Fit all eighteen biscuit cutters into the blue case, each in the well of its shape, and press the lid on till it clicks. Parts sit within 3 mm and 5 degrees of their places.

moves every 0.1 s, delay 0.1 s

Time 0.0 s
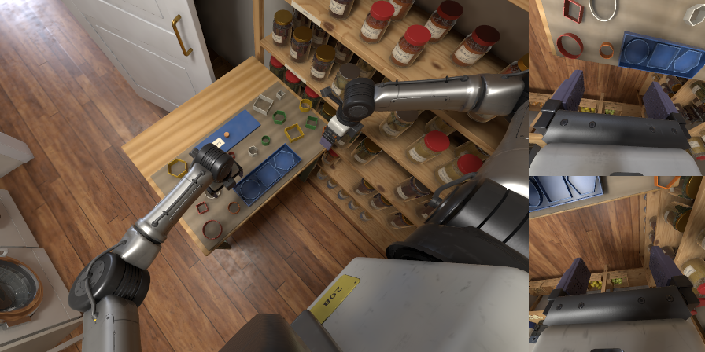C571 R560662339500600500574500568094e633586319 L471678305500600500574500568094e430620235

hold
Re502508495
Re504522487
Re504533481
Re502538478
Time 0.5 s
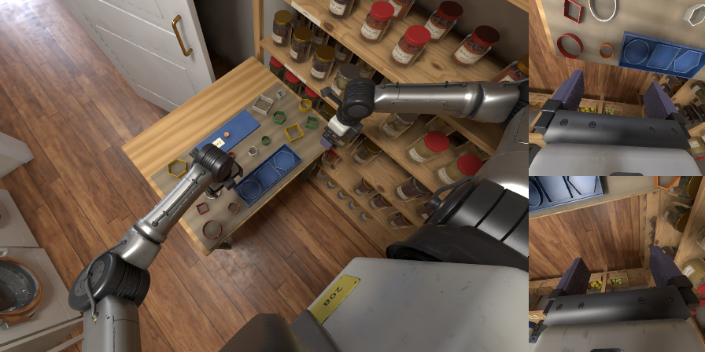C571 R560662339500600500574500568094e634591316 L471678305500600500574500568094e430620235

Re499541476
Re496542475
Re492542475
Re488541475
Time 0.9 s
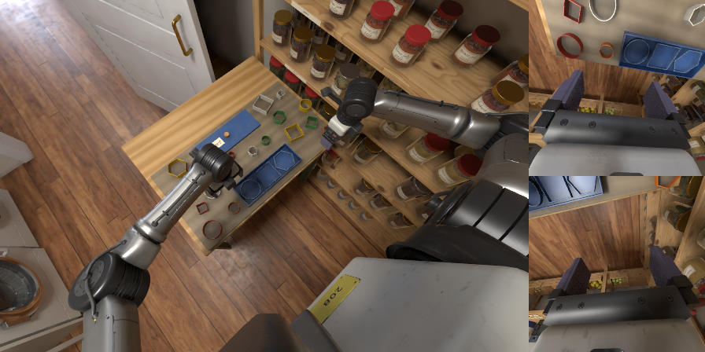C571 R560662339500600500574500568094e634607306 L471678305500600500574500568094e430620235

Re485540475
Re482538476
Re479537477
Re476535478
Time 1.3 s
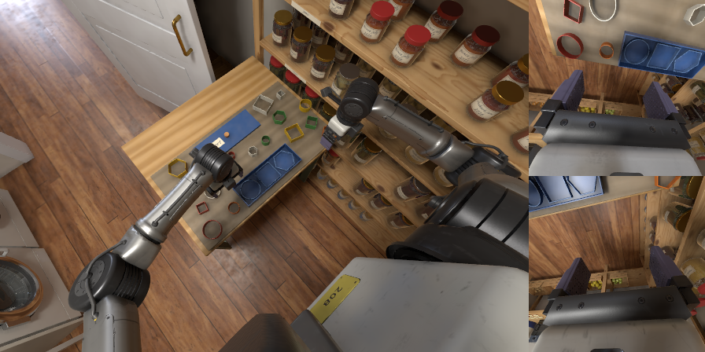C571 R560662339500600500574500568094e628625295 L471678305500600500574500568094e430620235

Re474533479
Re472530480
Re475524484
hold
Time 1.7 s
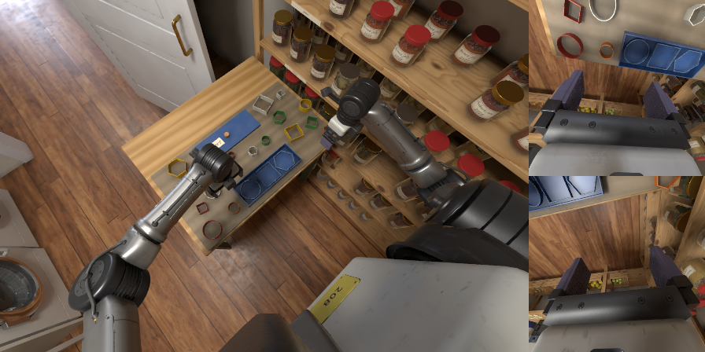C571 R560662339500600500574500568094e617639286 L471678305500600500574500568094e430620235

hold
hold
B502500498
B511500489
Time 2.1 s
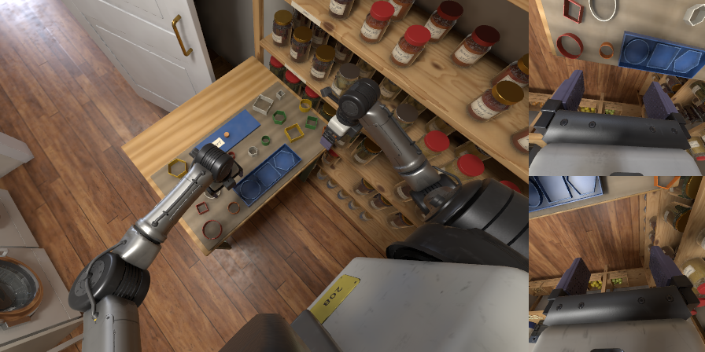C571 R560662339500600500574500568094e614642284 L471678305500600500574500568094e430620235

B523500476
B536500463
B547502452
B556504444
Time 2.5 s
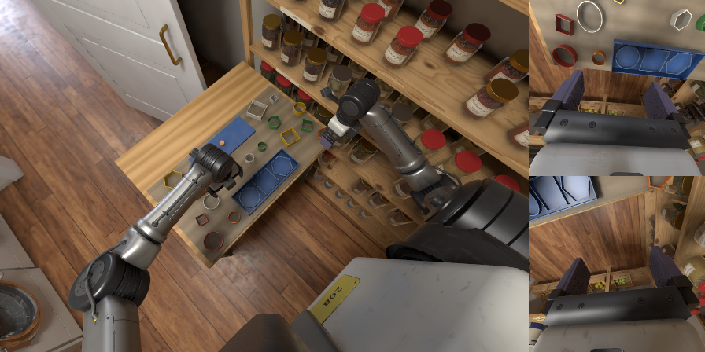C571 R560662339500600500574500568094e614642284 L471678305500600500574500568094e431620232

B561506439
B563509436
B561512437
B557514440
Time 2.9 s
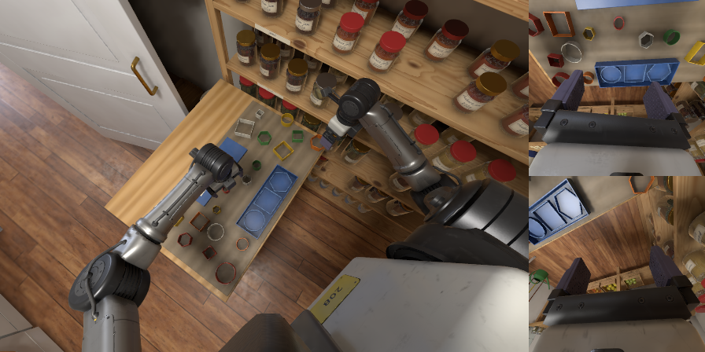C571 R560662339500600500574500568094e615642284 L471678305500600500574500568094e432620231

B550515446
B541515455
B530512467
B518507479
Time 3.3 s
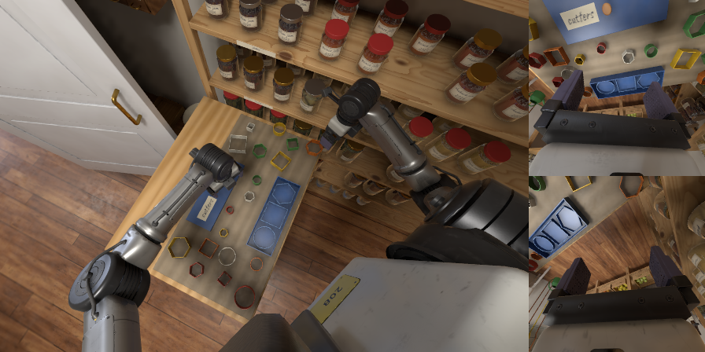C571 R559662339500600500574500568094e615642284 L471678305500600500574500568094e431620233

B507503492
hold
hold
hold
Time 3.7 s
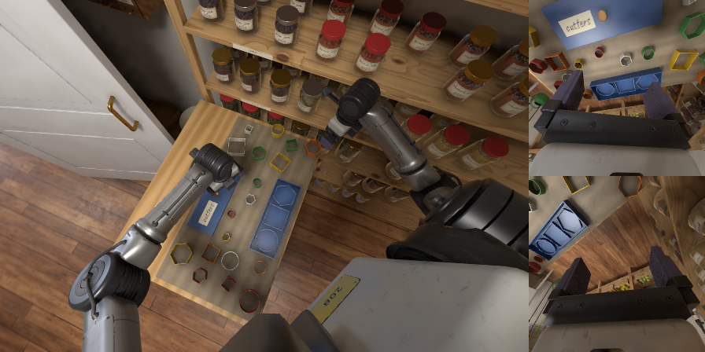C571 R560662339500600500574500568094e614642284 L471678305500600500574500568094e430620235

hold
hold
hold
R500504500e500504500 L500504500e500504500
R500510500e500510500 L500510500e500510500
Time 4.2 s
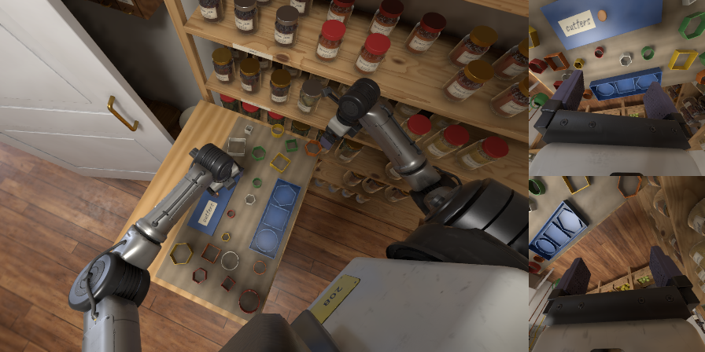C571 R560662339500600500574500568094e614642284 L471678305500600500574500568094e430620235

R500516500e500516500 L500516500e500516500
R500521500e500520499 L500521500e501520500
R500526500e500521498 L500526500e502523499
R500524499e501521499 L500524499e501522500
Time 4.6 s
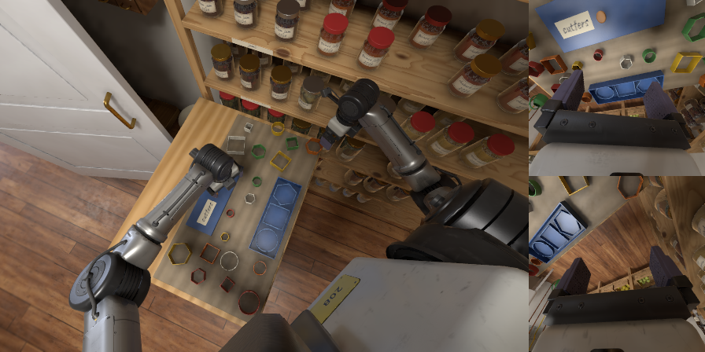C571 R559662340500600500574500568094e614642284 L471679305500600500574500568094e430620235

R500522500e500521500 L500522500e500521500
R500521501e500521500 L500521501e500521500
R500521500e500521500 L500521500e500521500
R500521499e500521500 L500521499e500521500
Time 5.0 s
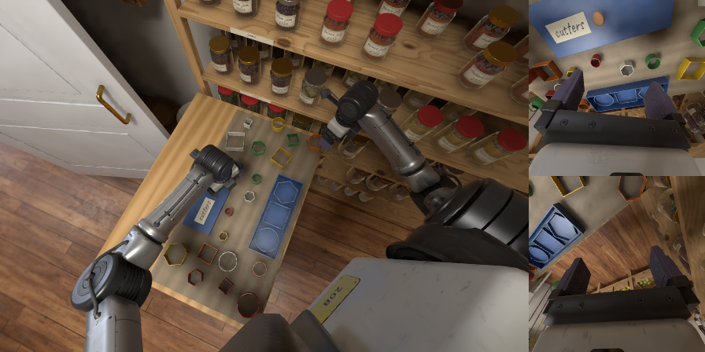C571 R559664339500600500574500568094e614642284 L471680305500600500574500568094e430621235

R500520500e500521500 L500521500e500521500
R500520500e500521500 L500520500e500521500
R500520500e500521500 L500520500e499521500
R500520500e500521500 L500520500e499520500
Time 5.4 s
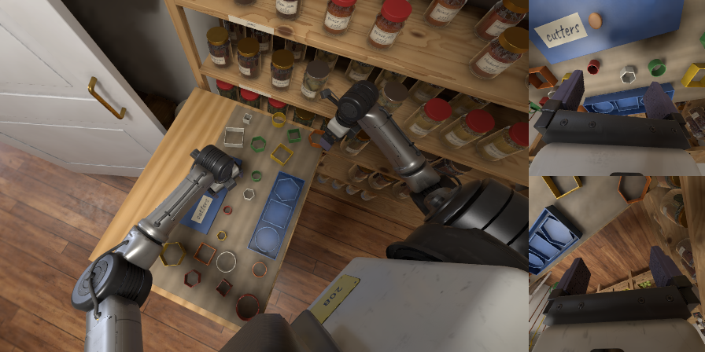C571 R560664339500600500574500568094e614642283 L471680305500600500574500568094e430621235

R500520500e500521501 L500520500e500520500
R500521500e500521500 L500521500e500521500
R500521500e500521500 L500520500e500521500
R500517500e500520502 L500517500e499520500
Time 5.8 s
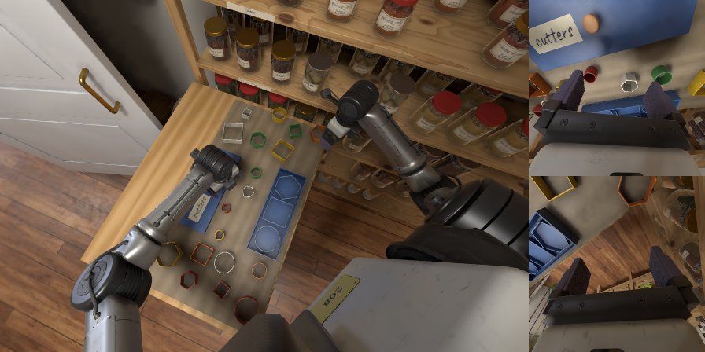C571 R560663339500600500574500568094e614642284 L471680305500600500574500568094e430620235

R500511500e500517503 L500511500e498515500
hold
hold
hold
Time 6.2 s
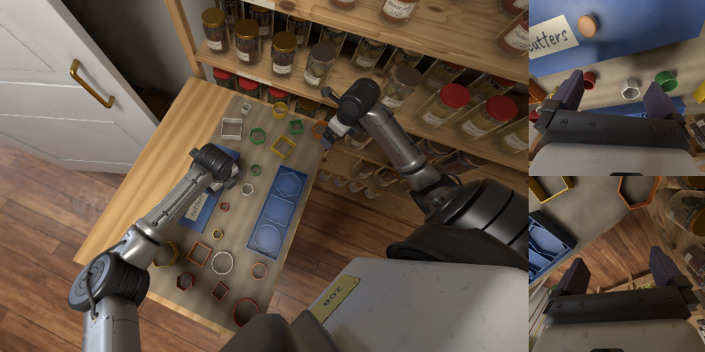C571 R560661339500600500574500568094e614642284 L471678305500600500574500568094e430620235

hold
R500501500
R499501499500500500460 L499500500
R493502495500501500460e502498502 L491498502
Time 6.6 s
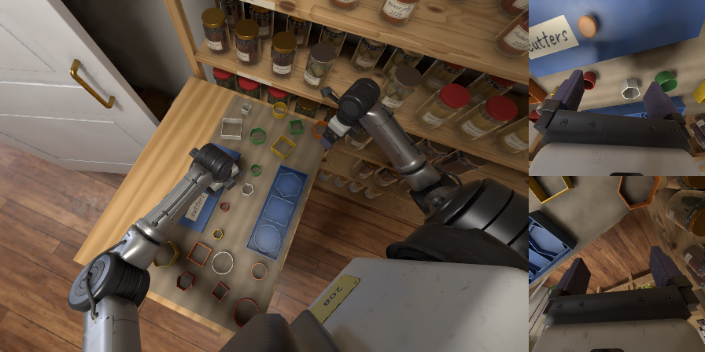C571 R560662339500600500574500568094e614642284 L471678305500600500574500568094e430620235

R485503488500503500460e503496505 L482495504
R476504482500503500500e503495508 L472496507
R470506478500503501500e501494511 L465499508
R466507474500504501461e499494516 L459500509
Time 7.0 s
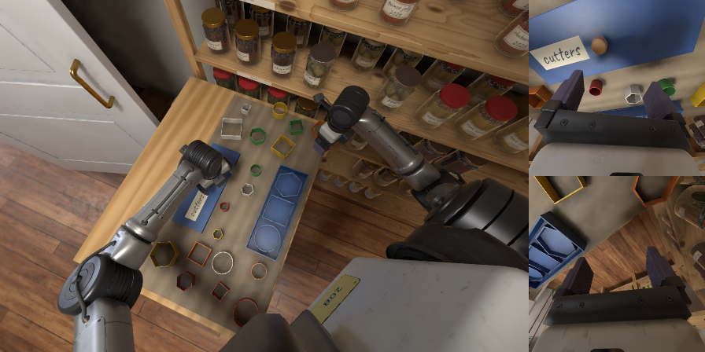C571 R552663333500600500576500565079e615640286 L462677307500600500574500568094e427618234

R462508471500504500500e495494520 L457500510
R460508470499503500500e489496523 L456500511
R460508470499503501500e483498523 L454500510
R460508469500503501500e479501522 L455500510
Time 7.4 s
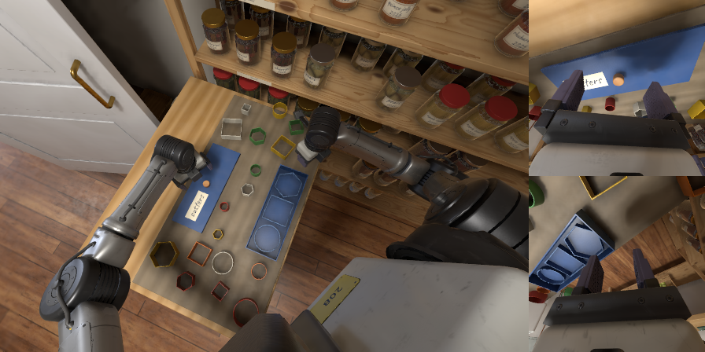C571 R536667321501600500579500561045e612638294 L444677311500600500574500568094e423614234

R460508469500504501500e474502522 L456499510
R460508470500504500500e469503521 L460500510
R461508470499503500500e464509512 L466500508
R460508469499503501500e461513505 L475500506
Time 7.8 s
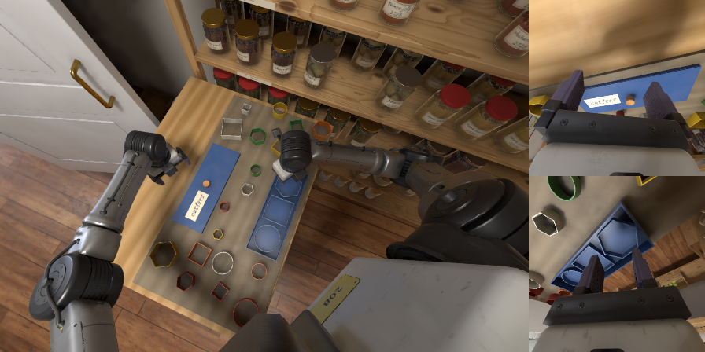C571 R519670308501600500583499556045e601639303 L425677315500600500574500568094e422611236

R460508468500504501500e459514500 L483501503
R460508469500504500500e458516492 L492503502
R461508470499503500500 L498505501
R461508469499503500500
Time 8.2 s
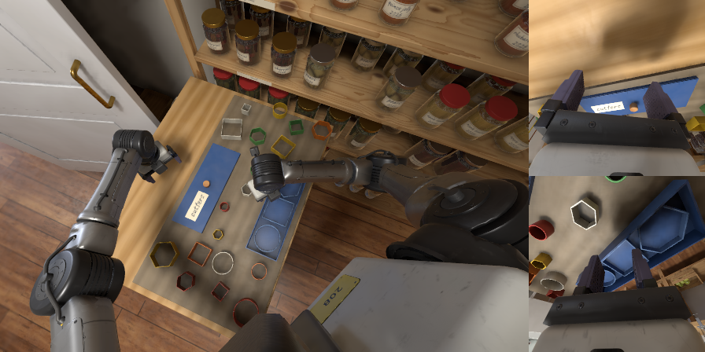C571 R502674294500600500586500552045e584645303 L419678317500600500574500568094e423609238

R461508469500503501500
R460508470500503501500
R461508470500503500500
R461508469500504500500
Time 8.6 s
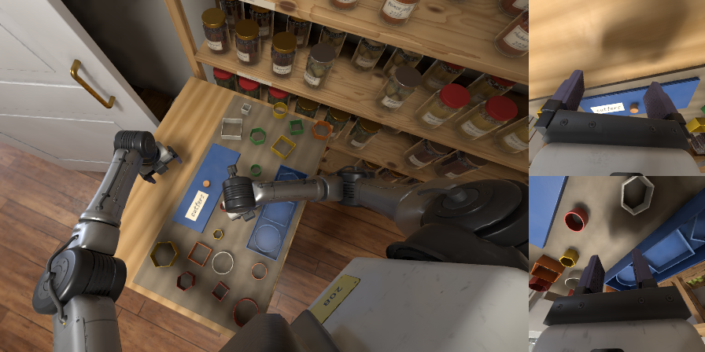C571 R485678281500600500588500548045e566652294 L419678316500600500574500568094e423609238

R461507470500504501500
R465507473500503501500
R471505477500503500500e471500485
R480503483500503500500
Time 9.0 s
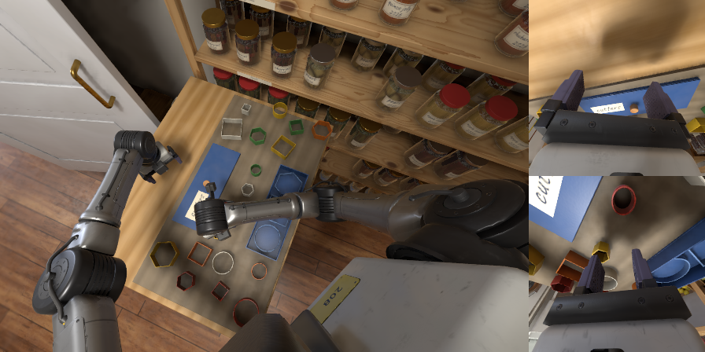C571 R470681268500600500590500543045e549654284 L419678316500600500574500568094e423609238

R487502490 L500500500
R493506495
R497511498
R500509500
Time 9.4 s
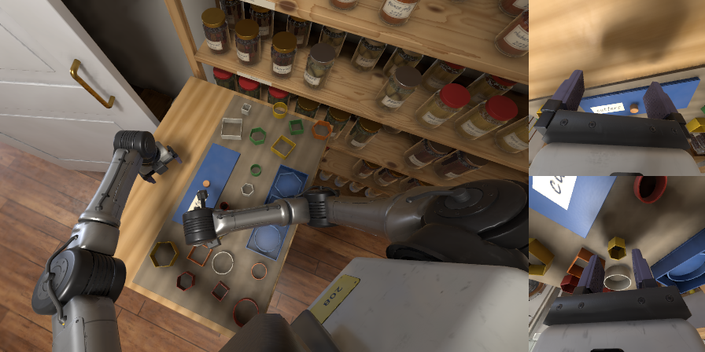C571 R464683265500600500591500541045e543653280 L419678316500600500574500568094e423609238

R501503500
hold
hold
R500510500
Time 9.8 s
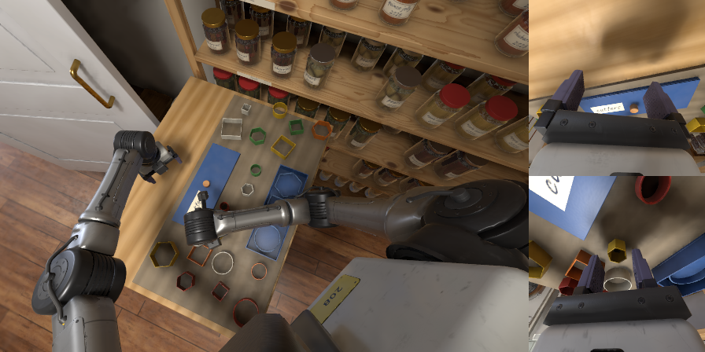C571 R464684264500600500591500541045e543654280 L419678316500600500574500568094e423609238

R501519499
R501517499
R500508500
R499503501
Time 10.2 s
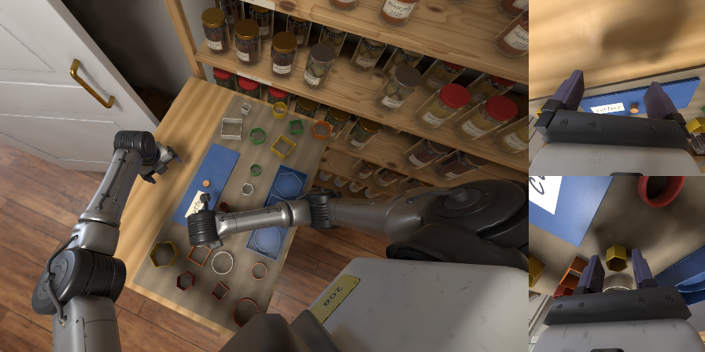C571 R465690264500600500591500541045e544654279 L419678316500600500574500568094e423609238

hold
hold
R501499500500500500471
hold
R500500500
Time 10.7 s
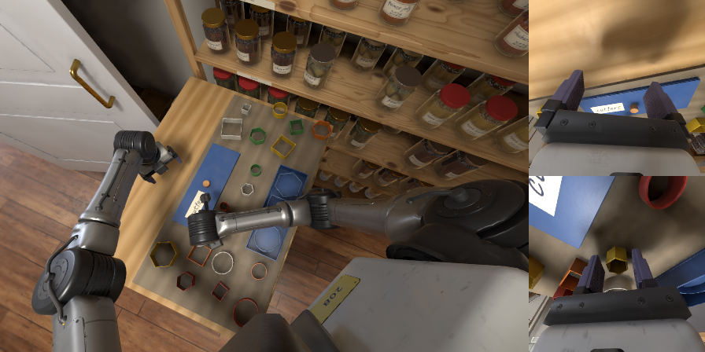C571 R465690264500600500591500541045e545654279 L419678316500600500574500568094e423609238

hold
hold
hold
R500498500 L500500500500500500460
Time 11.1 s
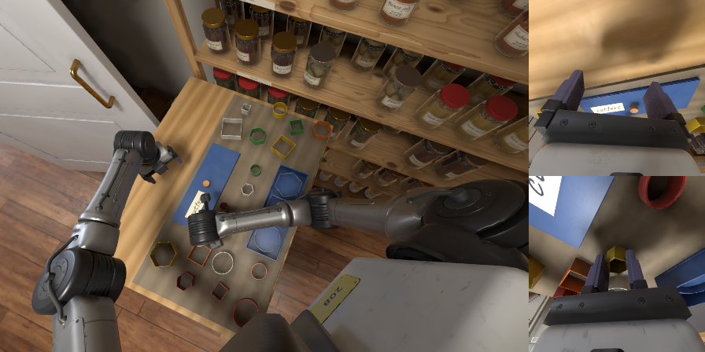C571 R465690264500600500591500541029e545654279 L419678316500600500574500568094e423609238

R500489500 L500500500500500500460
R501479501 L500500500500500500460
R508474506500499500500 L500500500500500500460
R517474513500497500500 L501500499500500500466
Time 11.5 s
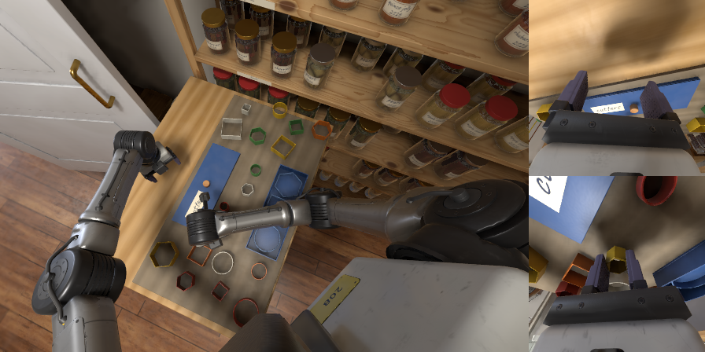C571 R465686264500600500591500541029e544654279 L419678316500600500574500568079e423609238

R528479521500496500500e522498521 L510501495500502500500
R536487526500496499500e532497525 L520502489500505500500
R541495529500495499500 L529502482500506500500
R543499529500495499500 L535502478500505500500
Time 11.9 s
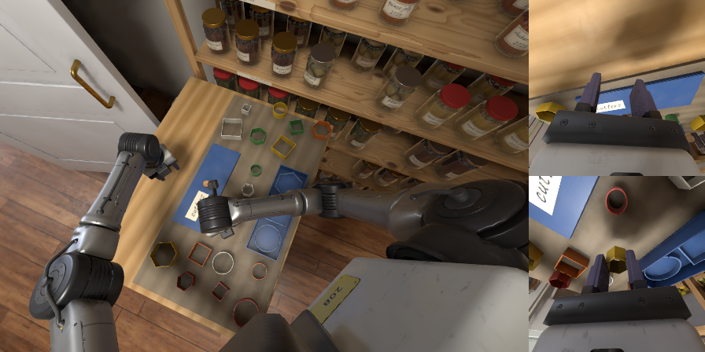C571 R476677273500600500589501546029e553653287 L423679314500600500576500565045e421611235

R543500530500496500500 L539503476500505500500
R543501531500496500500 L541503476499505500500
R542501531500496500500 L541503476499505499500e497508488
R542500531500496500500 L541503476500505499500
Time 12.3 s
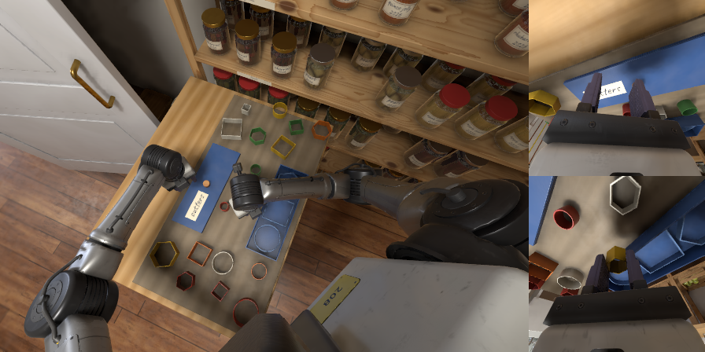C571 R494677286500600500586501552029e573650297 L440680304499600500581500559045e418615227

R542500530500496499500 L540503475500506500500
R542500530500496499500 L541503476499506500500
R538500527500496500500 L537502479499505500500
R532500523500496500500 L531502482500505500500
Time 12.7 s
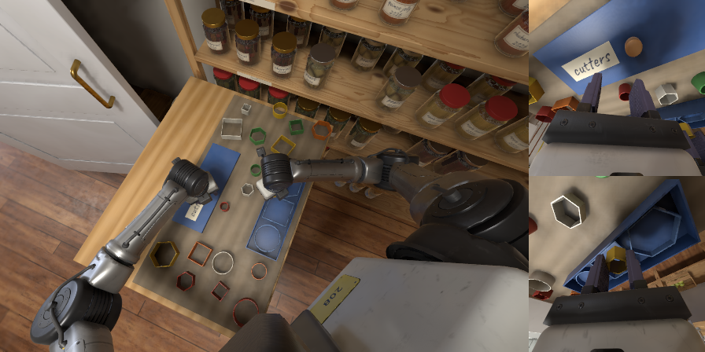C571 R512677299500600499582500557029e593642304 L457681294500600500585500552045e418619223

R522500516500496500500 L522501486500504499500
R513501510e515486508 L514501490500503499500e501501500
R506506506501499500500 L507507495
R503510503 L502511499
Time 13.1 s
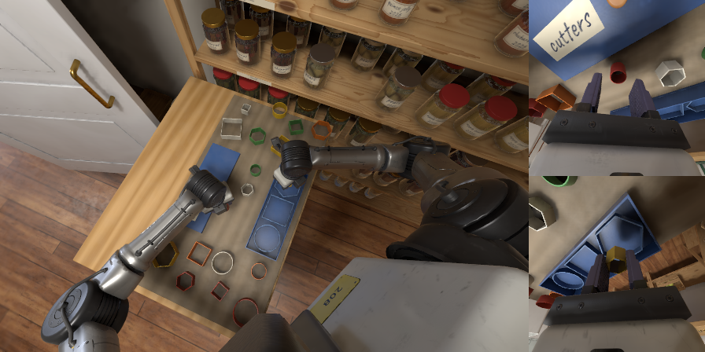C571 R522677306500600499579500561029e604634308 L468681288500600500588500547045e420622222

R501508499 L501509499
hold
hold
hold
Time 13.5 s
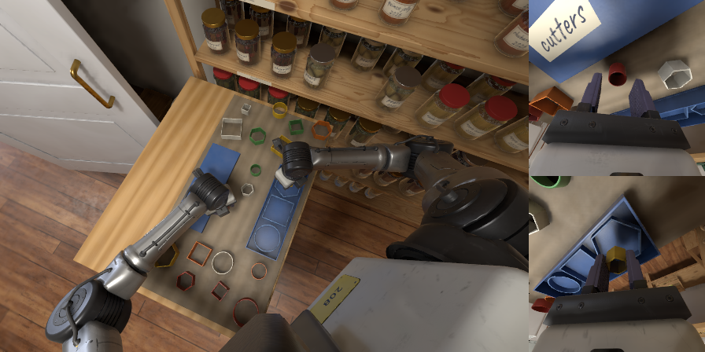C571 R523680307500600500579500561029e605634308 L468685287500600500589500546045e421623222

R500503500 L500506501
R500508499 L501512501
R501517499 L502514500
R500524500 L501512499
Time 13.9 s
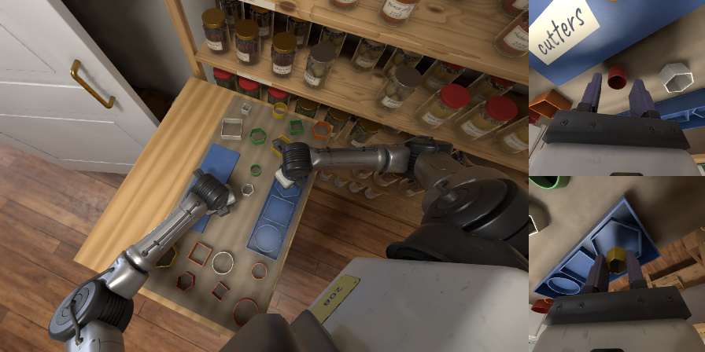C571 R523681307500600500579500561029e605634307 L469687287500600500589500546045e422624222

R500520500 L500508499
R500511500 L499504500
R500504500
hold
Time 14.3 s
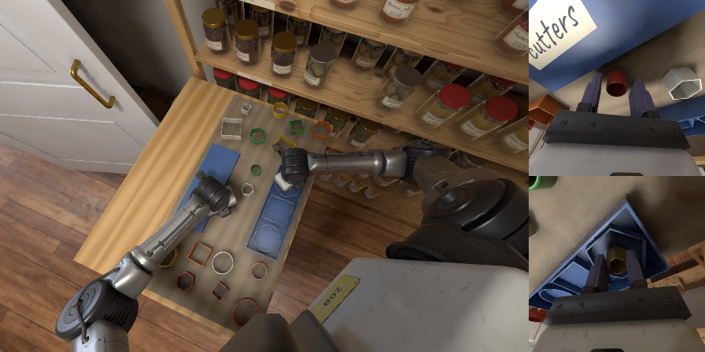C571 R523689307500600500579500561029e605636305 L469691287500600500589500546045e423626222

R500501500500500500510 L500500500500500500471
R500501500500500500506
hold
hold
hold
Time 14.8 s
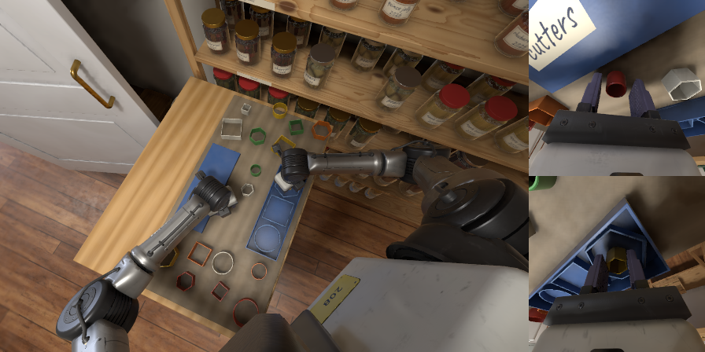C571 R523689307500600500579500561036e605636305 L469691287500600500589500546042e423626222

hold
hold
hold
R500498500 L500498500
R500486500 L500489500
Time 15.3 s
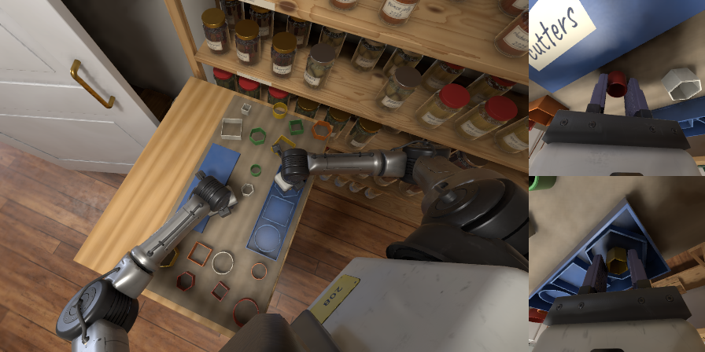C571 R523689307500600500579500561035e605636305 L469691287500600500589500546029e423626222

R502476501 L501479499
R509480505 L507474494
R519489508 L516474488
R530493512 L527480481e500499502
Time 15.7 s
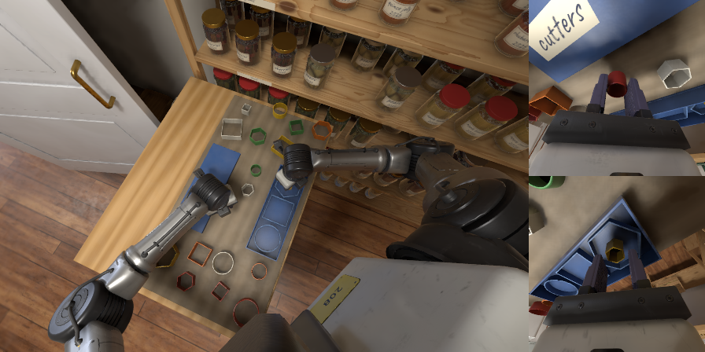C571 R525682308500600500579500561035e607633307 L470683286500600501589499546029e421624222

R536492515 L534487477
R536492516 L536493475
R532493513 L537498473
R523496509 L536501473
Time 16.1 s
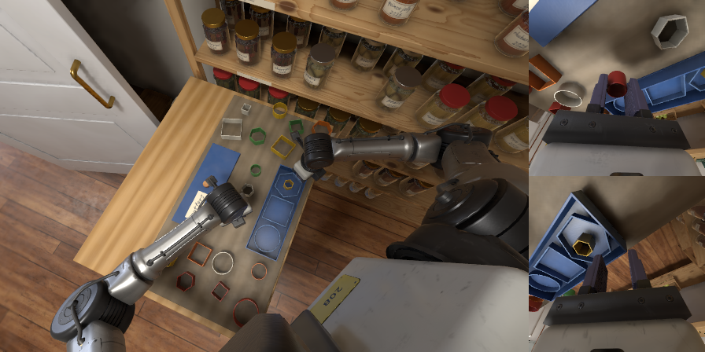C571 R539679313500600500579500561035e619621310 L483677277500600501589499546029e423625222

R515498506 L535501474e516512502
R507502503 L533500476
R502504502 L528500479
R500504500 L521500484
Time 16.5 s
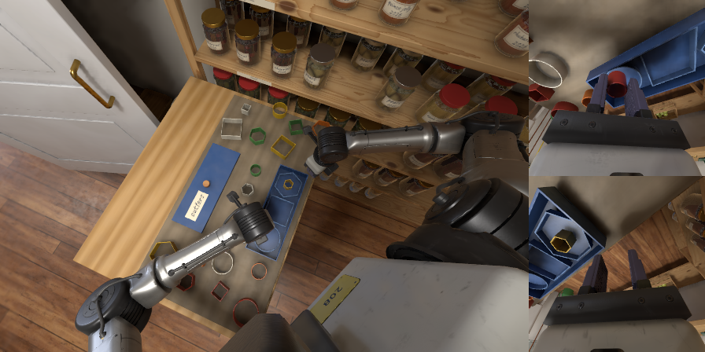C571 R546678316500600500579500561035e625613312 L498677266500600501589500546029e429631222

L513501490
L507505495
L502509498
L500508500
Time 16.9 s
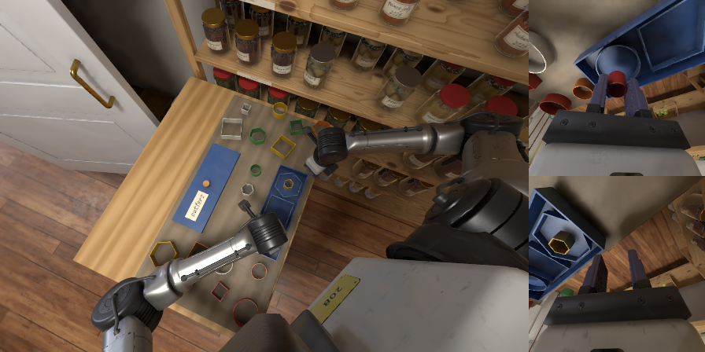C571 R546679316500600500579500561035e625613312 L505678261500600500589500547029e433634221

L500503500
hold
hold
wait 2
L501503501
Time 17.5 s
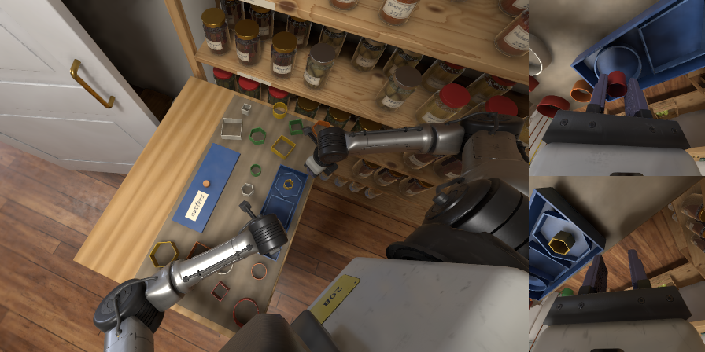C571 R546679316500600500579500561035e625613312 L505680261500600500589499546029e433635221

L501508501
L501518500
L501525500
L500520500
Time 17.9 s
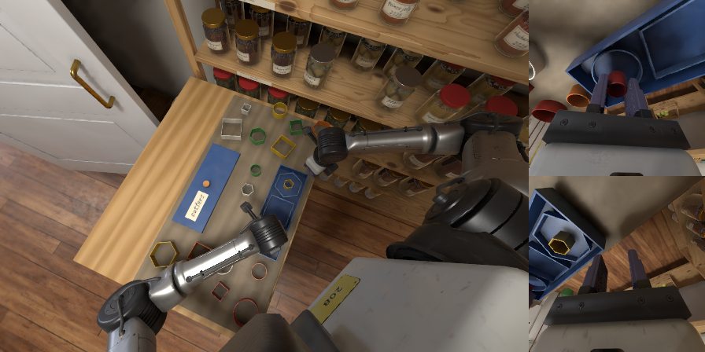C571 R546679317500600500579500561035e625613312 L505685261500600500589500546029e434636220

L500510500500500500510e501500501
L499504500500500501506
L500501501
hold
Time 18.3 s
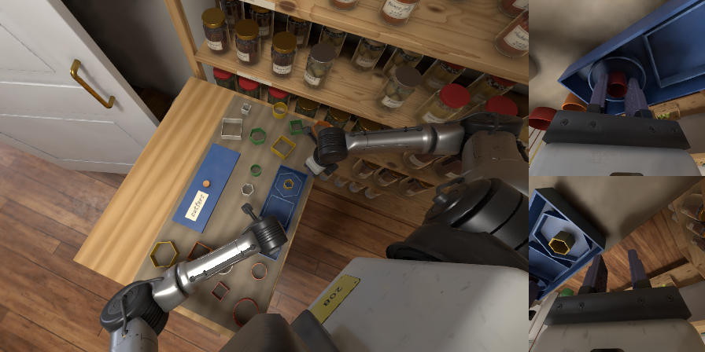C571 R546679317500600500579500561035e625613312 L505689261500600500589500546029e435637219

hold
hold
L500497500
L500486500
L499476502
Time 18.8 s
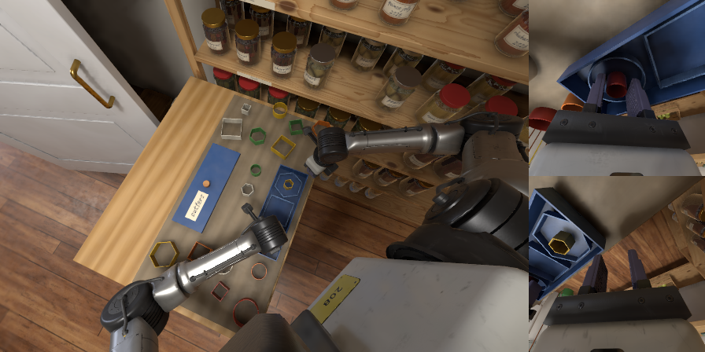C571 R546679316500600500579500561035e625613312 L505689261500600500589500546035e435637220

L498480511
L496490523500500500519
L494497535
L492499543
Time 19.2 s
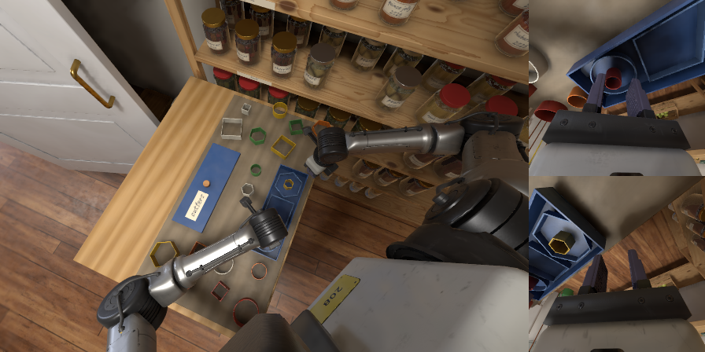C571 R546679316500600500579500561035e625613312 L504681266500600500589500546035e435634223

L491499548e509486524
L492500549e511485526
L491500550
L491500549
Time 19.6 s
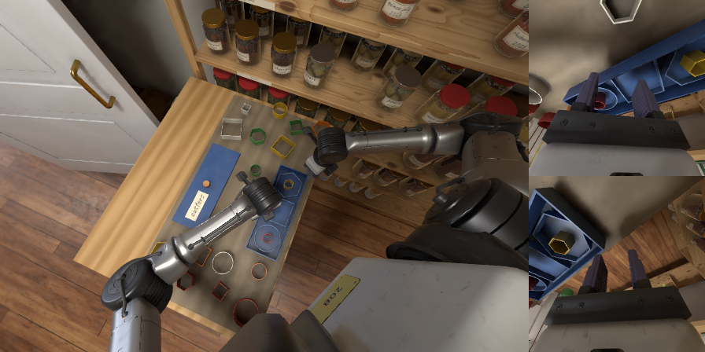C571 R546679317500600500579500561035e625613312 L501682286500600500589500546054e439629233

L491499550
L491500549
L493500544
L494500537
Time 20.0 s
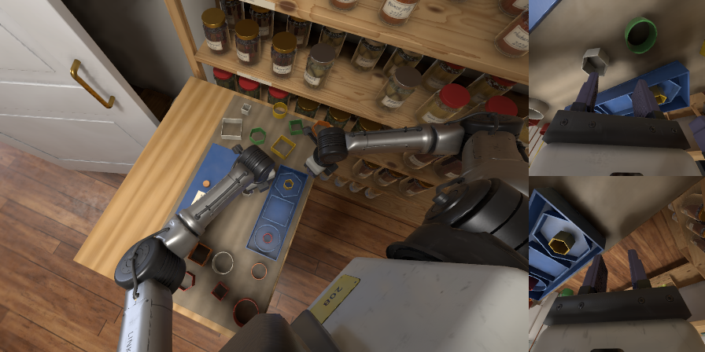C571 R546679316500600500579500561035e625613312 L497681307500600500589500546054e447623244

L495500527
L496501518
L498506509
L500511503
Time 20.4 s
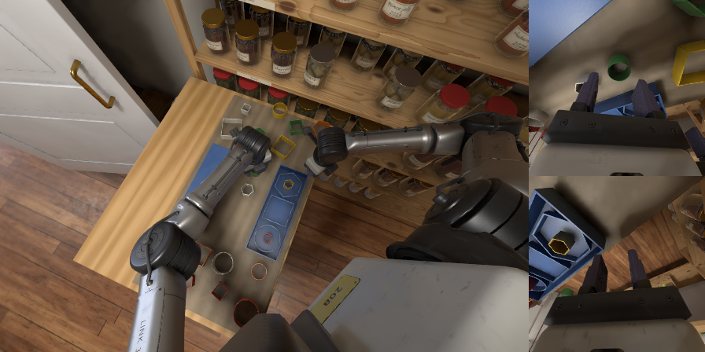C571 R546679317500600500579500561035e625613312 L494682320500600500589500546054e455619250

L500509499
hold
hold
hold
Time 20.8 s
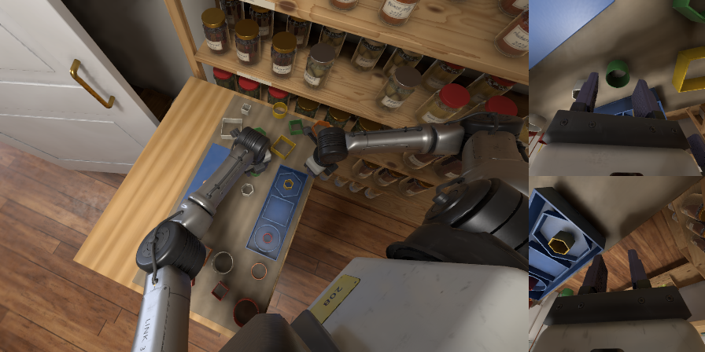C571 R546679316500600500579500561035e625613312 L494685320500600500589500546054e457620250

L500510500
L500519500
L501517500
L501508500
